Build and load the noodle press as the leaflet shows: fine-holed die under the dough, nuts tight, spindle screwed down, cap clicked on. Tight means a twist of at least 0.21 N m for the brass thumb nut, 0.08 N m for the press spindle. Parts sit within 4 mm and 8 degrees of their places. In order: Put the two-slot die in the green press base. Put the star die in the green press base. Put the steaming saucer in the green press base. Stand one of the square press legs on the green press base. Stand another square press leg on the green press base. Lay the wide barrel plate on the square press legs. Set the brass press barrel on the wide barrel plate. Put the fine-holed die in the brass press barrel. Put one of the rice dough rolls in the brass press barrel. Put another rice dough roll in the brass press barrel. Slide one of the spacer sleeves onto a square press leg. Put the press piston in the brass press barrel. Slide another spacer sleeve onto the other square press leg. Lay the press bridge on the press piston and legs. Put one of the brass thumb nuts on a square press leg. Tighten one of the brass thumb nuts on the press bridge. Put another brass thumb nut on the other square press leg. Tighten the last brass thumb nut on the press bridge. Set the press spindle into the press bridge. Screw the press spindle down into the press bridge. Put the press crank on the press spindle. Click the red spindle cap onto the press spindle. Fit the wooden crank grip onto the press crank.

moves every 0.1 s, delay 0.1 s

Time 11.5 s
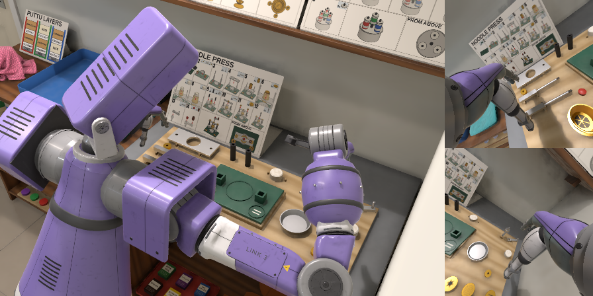C541 R570700452503600506555493583072t515488623i515606624m506544575r490540566e547684361 L448736539500600500448500415096t515512623i523394624m506394625r490459566e372725500

R509541475500511501500e474553494
R507541473498512501500e471550496
R504538472498512501500e470543497
R501535473497512501500e470536496
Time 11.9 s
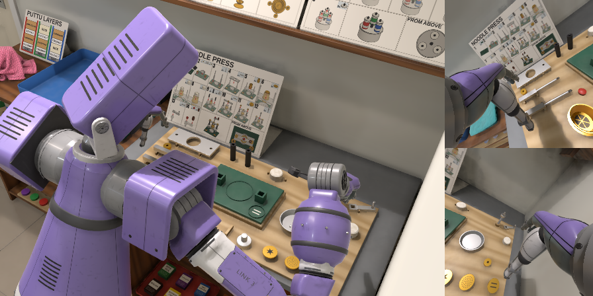C541 R574717442503600506568493573072t515488623i515606624m506544575r490540566e536708359 L448736539500600500448500415096t515512623i523394624m506394625r490459566e372725500

R499532474497511502500e471531497
R497526477497509502500e474523498
R497522480497508502500e478519498
R497517484497506501500e483513499
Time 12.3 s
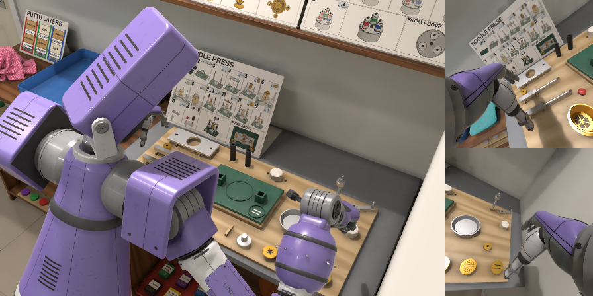C541 R574730431501600503578497562072t515488623i515606624m506544575r490540566e524721358 L448736539500600500448500415096t515512623i523394624m506394625r490459566e372725500

R498511490498504501500e489509500
R499505495
hold
hold
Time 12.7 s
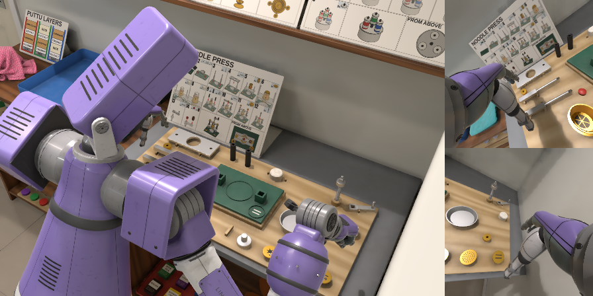C541 R573736426500600500582500557072t515488623i515606624m506544575r490540566e518725357 L448736539500600500448500415096t515512623i523394624m506394625r490459566e372725500

hold
R499509500t500505501i500496501 L502500500500506500500t500495501i501508501m500505500
R499519500500501500500t500510502i500490502 L504500499500513500500t500490501i501514501m500511500
R500533500t500511501i500488501 L505500499500521500500t500489501i500514501m500512500
